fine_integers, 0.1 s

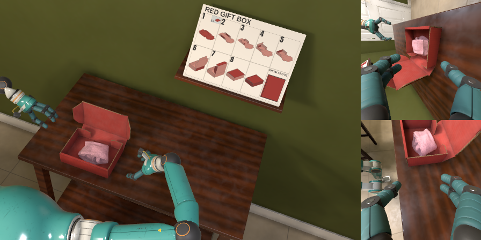R 465 -247 132, 19 63 -75, 98 -15 12, 81, tips 0 -50 146, 12 48 147, -12 48 147. L 518 178 149, -1 -83 -56, 1 56 -83, 81, tips 0 50 145, 12 -49 146, -12 -48 146. Base. Camera -385 -547 1455, 66 12 -74, 32 -94 13
46523,-24655,13233,-19632,-17611,-8577,8057,0,-4950,14551,1152,4812,14654,-1152,4822,14674,51780,17777,14910,-193,-27727,14760,8120,0,4993,14522,1151,-4852,14640,-1152,-4821,14614,0,0,0

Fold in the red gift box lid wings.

46893,-24624,13253,-20179,-16287,-8541,8093,0,-4982,14550,1152,4849,14653,-1152,4859,14673,51810,17904,14929,2083,-26854,14678,8188,0,4970,14523,1152,-4888,14639,-1152,-4858,14613,-13,9,0
